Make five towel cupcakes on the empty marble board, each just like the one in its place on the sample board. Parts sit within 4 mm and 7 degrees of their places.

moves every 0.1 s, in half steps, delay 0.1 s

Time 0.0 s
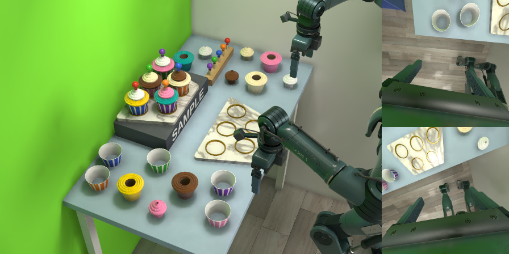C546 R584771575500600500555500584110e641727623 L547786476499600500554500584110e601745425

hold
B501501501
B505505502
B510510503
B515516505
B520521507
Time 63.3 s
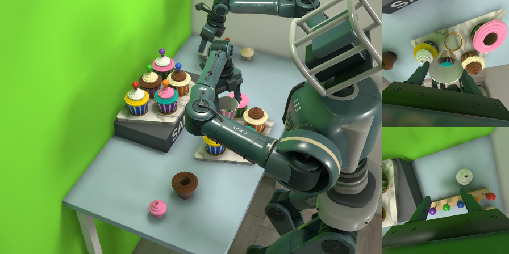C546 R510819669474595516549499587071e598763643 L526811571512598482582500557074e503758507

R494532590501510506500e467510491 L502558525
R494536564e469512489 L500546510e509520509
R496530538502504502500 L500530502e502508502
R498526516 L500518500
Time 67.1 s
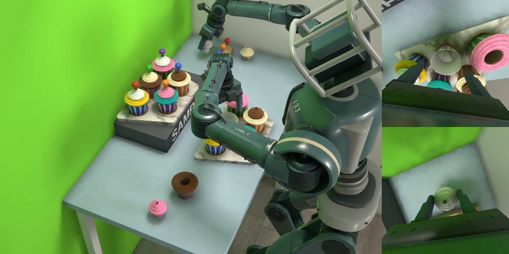C546 R509829686471594518554500584055e591770641 L526825576512598483582500557098e507768513

R516412448500492500500 L481452467502500500500
R523426433500488500500e553466512 L470462445504500503500e462474444
R527440417500484500500 L459468425504500503500e453476422
R529456407500480500500 L454476418504500503500e455480410
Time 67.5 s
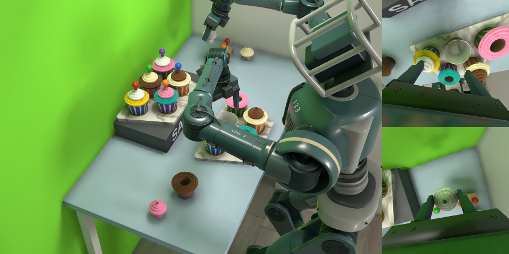C546 R514811674469594517547500588055e601762644 L521815567510598485582500557098e501761505

R529470401500476500500 L452484416506500503500
R532484400498474498500 L454490416505500505500
R532490396498474498500 L452492416507500505500
R530498395500472500500 L452496416507500505500
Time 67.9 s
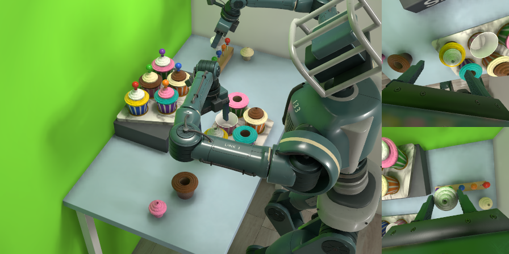C546 R520805652467594511531500595055e612760645 L511811548507599490582500557098e492759484

R530504395500472500500 L452500416505500505500
R532510396498472500500 L452504416505500505500
R532514396498472500500 L454508416505500505500e504500395
R530520397498474500500 L454512416505500505500
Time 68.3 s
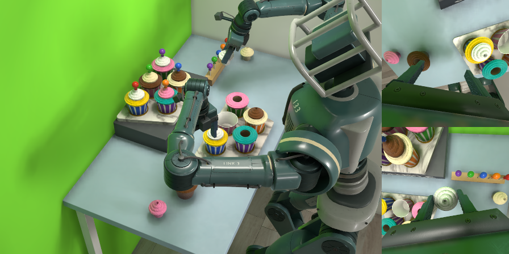C546 R527806629465594504511499599055e618761645 L501812530503600496582500557098e490759461

R530526399498478498500 L454518418506500503500
R529528405498482498500 L461528425504500503500
R525530417500486500500 L467532438502500502500
R519528440500490500500 L479532462
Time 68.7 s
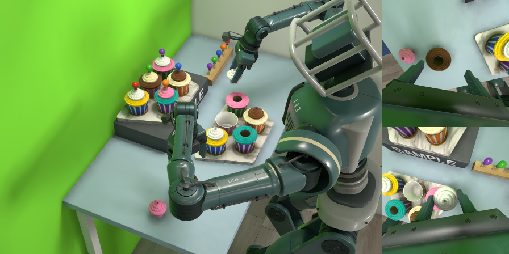C546 R533810610466594499496500600055e618762645 L492816514501600499582500557098e493762440

R510524463 L490528484
R504520484498498500500 L497520495
R500512498 L500512500
hold
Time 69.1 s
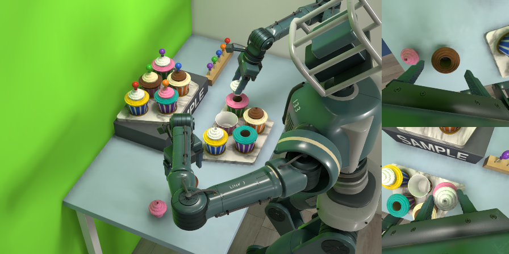C546 R536815600466594497492500600055e616763645 L489822509500600500582500557098e495764435

hold
R500500500 L500500500
hold
R500504498e498494502 L500502500
R501512494 L500510500502502500500
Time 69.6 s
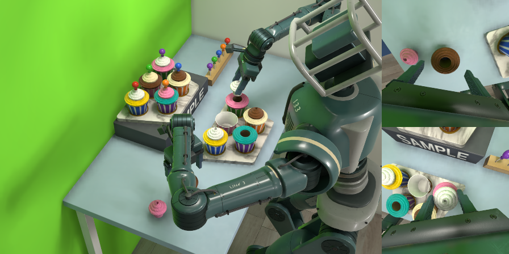C546 R536816601466594497492500600055e617764645 L490822509500600499582500557098e495765435

R501520492 L500522502
R501530496 L500534502
R500534498 L500540502
R500534500 L500540500
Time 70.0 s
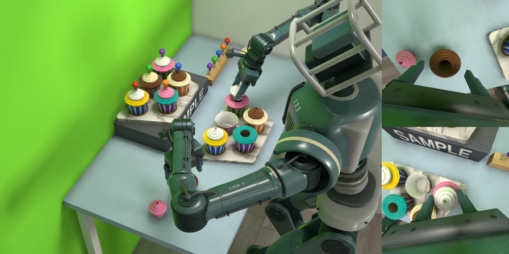C546 R536821599466594497492500600055e616764645 L490828509500600500583500556098e495767435

R500526500 L500532500
R500520500 L500524500
R500512500 L500514500e500500502
Le498492502
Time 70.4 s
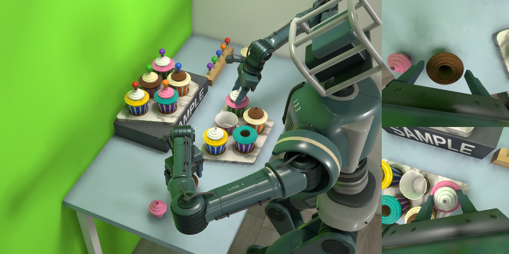C546 R536826599466594497492500600055e615766645 L489834509500600500583500556098e495770435

Re498498500
hold
hold
L500502498
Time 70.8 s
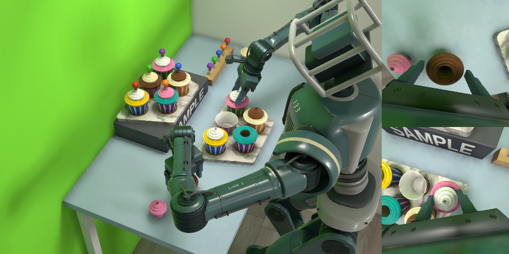C546 R536827599466594497492500600055e615766645 L489835509500600500583500556098e495768436

R500500500500500500516 L500502500500500500483
R500500500 L500500500
hold
hold
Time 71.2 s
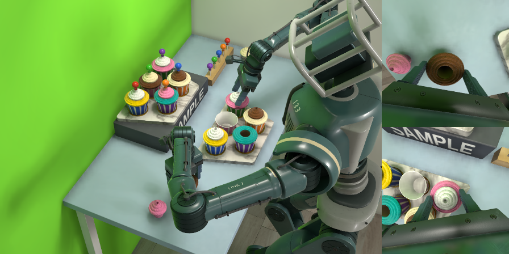C546 R536827599466594497492500600065e615766645 L489835509500600500583500556088e495768436

R500494500 L500494500
R500478500 L500478500
R501460504 L503458505
R504446513500498498500 L508436515
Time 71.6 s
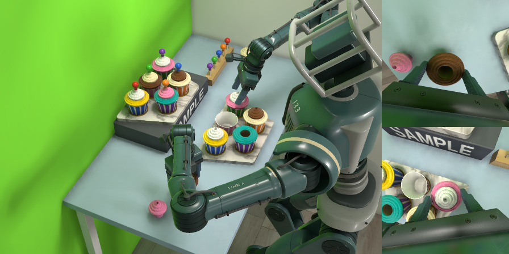C546 R536824599466594497492500600071e615765645 L490832509500600500583500556084e495768435

R507442533501498496500 L517422533
R514454565502496490500 L528424555
R519472588502494486500 L536436570
R521488598505492483500 L541446577
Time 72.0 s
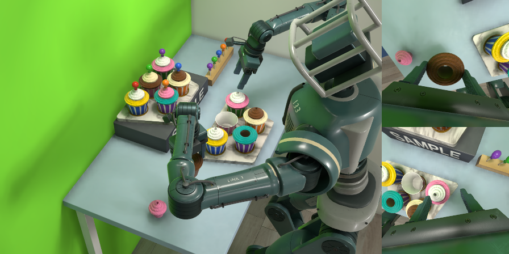C546 R538814607469595497490500599071e621762645 L493817516500600500583500556084e493762441

R523498603505490481500 L544454582500498500500
R522506605505490479500 L545460586
R523514603506490477500 L547466586e499474595
R523518603506490475500 L547472588e507472598
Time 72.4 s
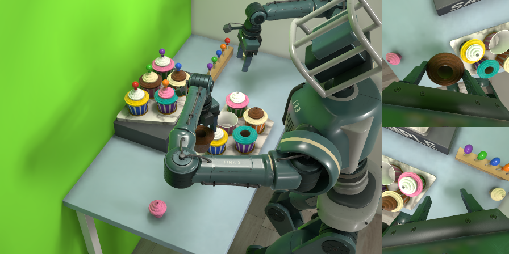C546 R543813633485599499482499598071e626762645 L504806536500600500582500557084e490757461

R522520605506488475500 L547478590
R521522602506488477500e474496500 L549486591
R523526603505490479500e471496502 L550492593
R521526600507490479500e467500501 L549502591
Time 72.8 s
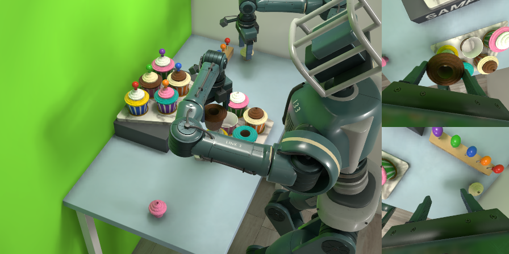C546 R548817656504600502473500596071e622762645 L515801556500600500582500557084e493752483

R519530598507492481500e464504500 L547516586
R518532594504492484500 L541536577
R515532583504494488500 L532546558
R509530560503496492500 L517548531
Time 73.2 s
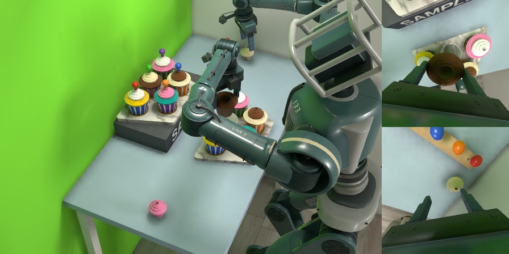C546 R553824677517598505467501595071e614763645 L525807575500600499582500557084e500754502

R503526533503498496500 L506538513
R500518514 L502526502
R499512504 L500514500
R500506500
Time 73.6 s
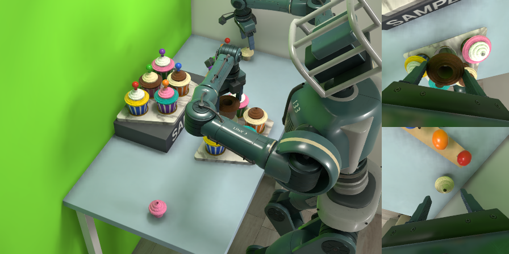C546 R554829684520598506466501594071e609765645 L526814577500600500582500557084e503759507

hold
hold
R500508500 L500514500
R500518502 L500530502
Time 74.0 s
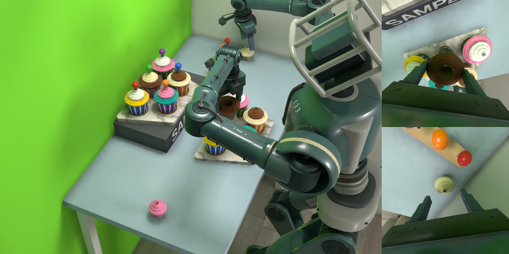C546 R554830684519598507466500594071e609765645 L526814577500600500582500557084e503759507

R500530502 L500544502
R500540500 L500552500
R500540500 L500550500e502520502
R500534500 L500546500
